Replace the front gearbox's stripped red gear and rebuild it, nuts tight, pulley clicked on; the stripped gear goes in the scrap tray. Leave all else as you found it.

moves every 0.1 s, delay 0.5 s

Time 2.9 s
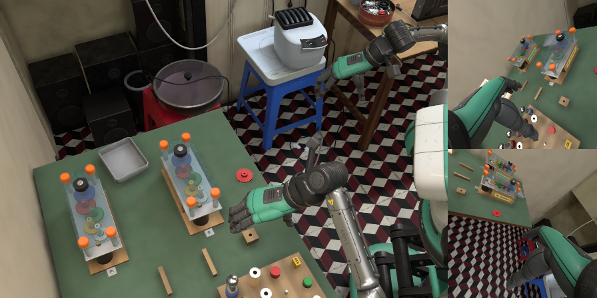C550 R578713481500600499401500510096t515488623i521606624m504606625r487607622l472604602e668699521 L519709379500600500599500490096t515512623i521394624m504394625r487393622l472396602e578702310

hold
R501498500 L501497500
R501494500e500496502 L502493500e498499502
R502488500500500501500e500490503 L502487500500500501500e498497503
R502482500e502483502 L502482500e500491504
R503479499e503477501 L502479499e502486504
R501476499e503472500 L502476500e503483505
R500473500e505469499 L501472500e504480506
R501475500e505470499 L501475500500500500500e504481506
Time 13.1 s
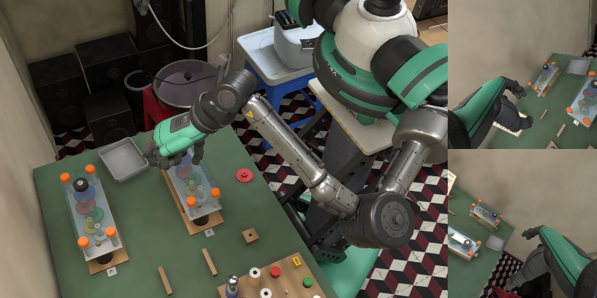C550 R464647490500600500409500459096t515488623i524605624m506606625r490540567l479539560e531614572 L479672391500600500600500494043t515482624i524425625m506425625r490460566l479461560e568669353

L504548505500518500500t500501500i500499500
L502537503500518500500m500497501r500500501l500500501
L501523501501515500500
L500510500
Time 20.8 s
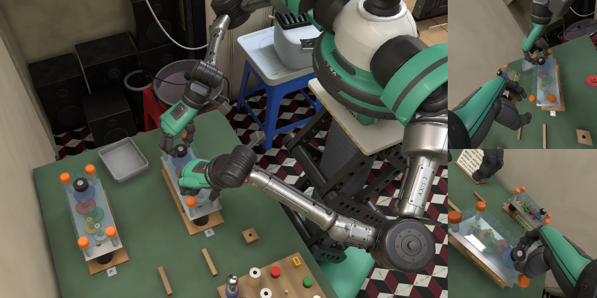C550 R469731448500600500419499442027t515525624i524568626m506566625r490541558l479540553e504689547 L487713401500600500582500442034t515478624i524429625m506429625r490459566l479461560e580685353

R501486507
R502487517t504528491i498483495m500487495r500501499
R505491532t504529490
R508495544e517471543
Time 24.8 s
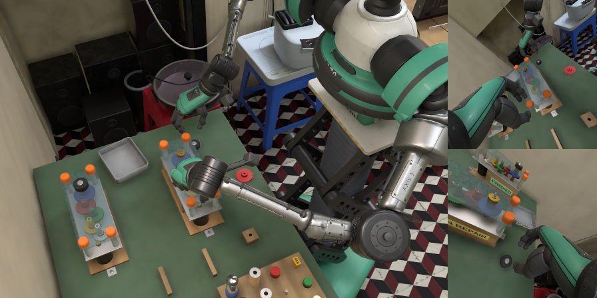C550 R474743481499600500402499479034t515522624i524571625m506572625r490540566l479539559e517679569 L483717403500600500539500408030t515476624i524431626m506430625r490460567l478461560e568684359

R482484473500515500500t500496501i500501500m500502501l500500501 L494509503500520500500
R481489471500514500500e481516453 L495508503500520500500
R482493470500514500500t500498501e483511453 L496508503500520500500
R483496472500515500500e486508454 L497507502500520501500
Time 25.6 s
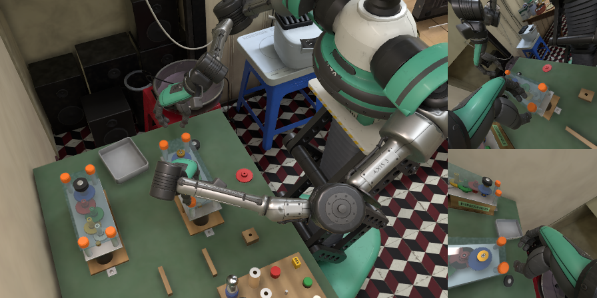C550 R463725463500600500402500521031t515524624i524570625m506570625r490540566l479539560e504693541 L478724406501600500482500402031t515476624i524430625m506430625r490460567l478461560e551681373

R499508498499513500500 L500502501499518500500
R500505500499507500500
L500500500500503500500
L501499499
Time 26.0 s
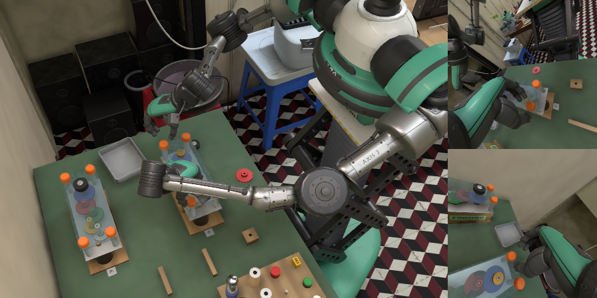C550 R458726454500600500409499541031t515524625i524570625m506570625r490540566l479539560e501696526 L477727406500600500455500411031t515476624i524430625m506430625r490460567l478461560e544677380

hold
hold
R502506501 L501507501
R503513501 L502513501
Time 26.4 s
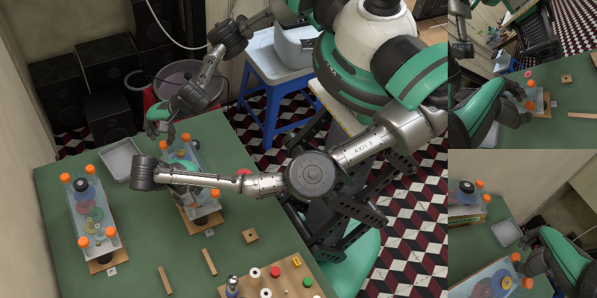C550 R457728454500600500414500552031t515524625i524570625m506570625r490540566l479539560e501697522 L477727407500600500441500419031t515476624i524430625m506430625r490460566l478461560e541675385

R502515501 L503515501
R501512501t500503500i500499501m500498501 L502512500t500497500i500503500m500503500
R500507500t500506500i500493501m500496501 L500507500t500495500i500505500m500505500
Ri500496500m500495500 Lt500495500i500505500m500505500
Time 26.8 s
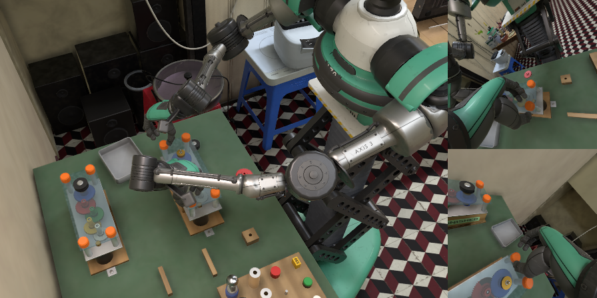C550 R457729454500600500414500551031t515524625i524570625m506570625r490540566l479539560e502698522 L478728407500600500441500419031t515476624i524430625m506430625r490460566l478461560e541675384

Rt500505500i500494500m500494500 L500500500500499500500t500495500i500505500m500505500
Rt500503499i500497499m500497499 L500500500t500496500i500504500m500504500
Rt501513496i499492498m500494497r500500498l500500498 Lt500497499i500503499m500502499l501500499
Rt502523492i498488496m500490495r500500497l501500497 Lt501485495i499508497m500507497r500500498l501500498
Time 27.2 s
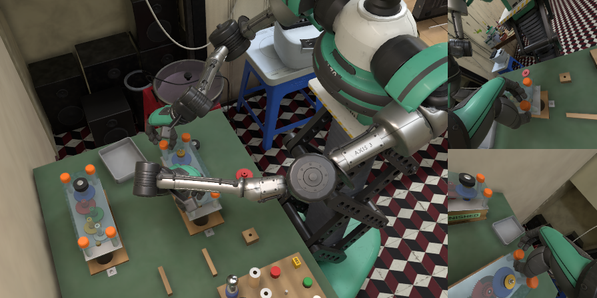C550 R458734454500600500414500551026t515527625i524568626m506568626r490540566l479539560e503699523 L478733407500600500441500419026t515474624i524433625m506433625r490460566l478461560e542677385

R500499500501496500500t502522492 L500500500500497500500t502476491i498512496m500511495r500500497l501500497
R500499501501477500500t502522492r500500497l501501497e497491524 L500500500500478500500i498512496r500500497e517510476
R500499501500456500500t502521492r500500497 L501500500500457500500t503476491i498513496m499512495r500500497l501500497
R501499501500445500500r500500497l500500498 L502500500500445500500t503477491r500500497
R501499501501442501500t502523491i498488496m499490496r500500497l500500498e504474553 L501499500500443500500m499511495r500500497l500500498
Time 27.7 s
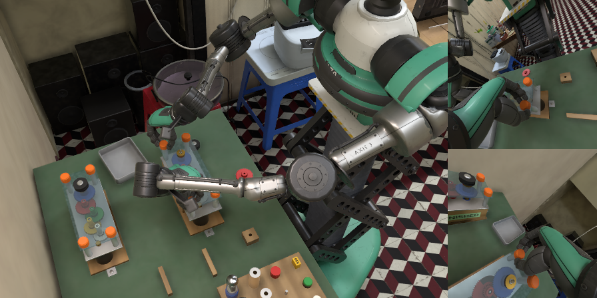C550 R458734454500600500414500551016t515531624i524562625m506563625r490540565l479539559e503699523 L478733407500600500442500419018t515470624i524437625m506437625r490460566l479461559e542677385

R501499501500443501500t502521492i498489496l500500498 L501499500500445500500t503479493i498510497m500509496r500500497l500500498
R501499502500444500500t501520492m500491496r500501497l500501498 L501499500500448501500t503482494i498509497m500508497l500500498
R501499502500448500500t501519493i499489496l500501498 L502500500500452501500t502484494i498509497r500499498l500499498
R501499501500452500500t501517493 L501500500500456500500t502485495i498508497m500507497l500499498
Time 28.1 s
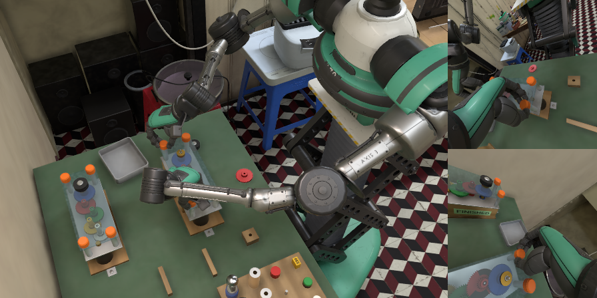C550 R458734454500600500401500513015t516532624i523562625m506563624r490540561l479540555e503694537 L478733407500600500478500403014t515468624i524438625m506439625r490460562l479461556e553684373

R501500501500457500500t501517494r499501499l500501499 L501500500500459500500t502487496i498507498m500506497r499499498
R500499501500459500500r499501499l500501499 L501500500500460500500r499499499l500499499
R500499501500461500500t503518494 L501500501499460500500t502486496i498508498r499499499
R500499501500461499500 L501500501499459500500t502485495i498509497m500507497r500499499l500499499
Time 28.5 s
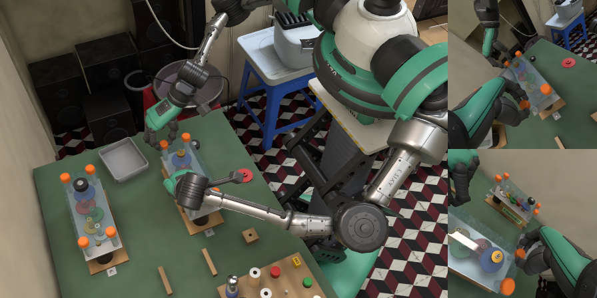C550 R458734455500600501421500438015t516533623i523563625m506563625r491541558l479540553e504684552 L479733407500600500551499414014t515468624i524438625m505439625r491460559l479461553e570690362

R500499501500459499500t503519493r500501499 L501500501499456500500t502484495m500508497r500498499
R500499501500456500500 L501500501500453500500
R500499501500452500500 L501500501500449500500i498510497
R499500501501449500500 L500500501500445499500t502484495e475515533
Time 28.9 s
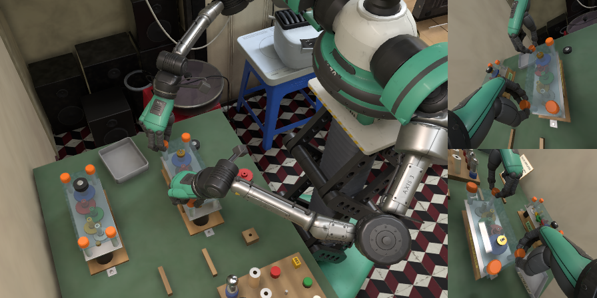C550 R457734455499600501471501404015t514533623i524562625m506564625r490542557l478542551e502680552 L479733407500600500590500456015t515468624i524438625m505438625r490459557l478459552e576693361

R499500501501445500500 L500500501499443499500
R499500500501446500500 L500500501499444499500
R500499500501458500500 L500500502499457499500
R500499501501473501500 L501500502499472499500
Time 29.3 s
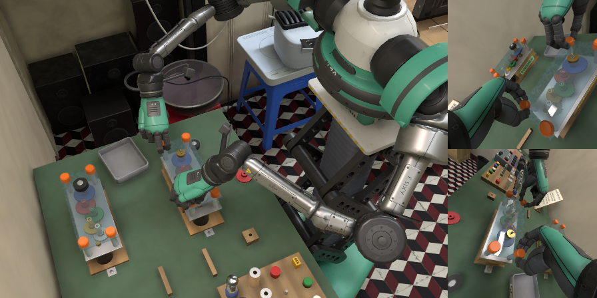C550 R457734455499600500530500405015t515533623i524562625m506564625r490542556l478542551e497682541 L479733407500600500598500518015t515468624i524437625m505438625r490457556l478458551e574700368

R500500501501481501500 L501500501500481499500t500484495i499509497m501506498
R500500501501483500500 L501500502500483499500e488497513
R500500501500483500500 L499499505500484499500t500485495e478476492
R500500501500482500500t504519493r500501500 L499500503500483499500t500486495e470454476
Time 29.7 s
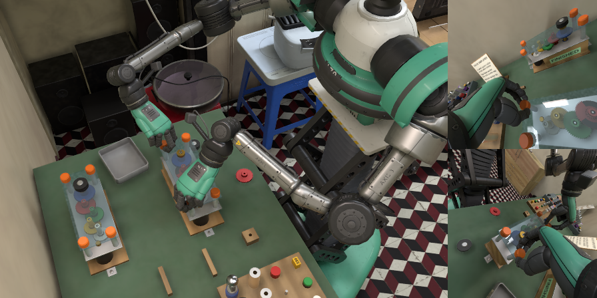C550 R457734454500600500587500450015t515533623i524562625m506564625r490542556l478542551e491680521 L479733407499600500557500582015t516468624i523438625m505439625r490457556l478458551e563704384

R500500501500486501500t502510497i499494498m500495498 L500500500500486499500t501494498i499505498m500505498e475454477
Rt500501500i500501500m500500501r500499500 Lt502501500i500501500m500502499e487472487
R500500501500500500500t500499500i500501500m500501500r500499500 Lt502501500i500499500m499500500
R500500501500502500500t500499500i500502500m500501500 L501500501501502499500t501502500i500498500m500499500e499494495
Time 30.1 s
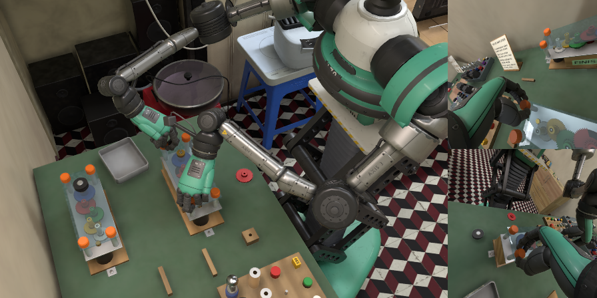C550 R457734454500600500597500477015t514533623i524562625m506564625r490542556l478542551e490678513 L479733408499600500531500595015t515467624i524437625m506438625r490457556l478458551e557700387

R500500501500512500500t500499500i500502500m500502500e500500511 L501500500501512500500t501502500i500498500m500499500e504492487
R500500501500529500500t501498500i500503500m500503500 L501500500500529500500t500503500i499498500m500498500
R501500502500545500500 L501500500500544500500t500503500i499497500m500496500
R501500502499554500500t500498500 L501500500500553500500i500498500
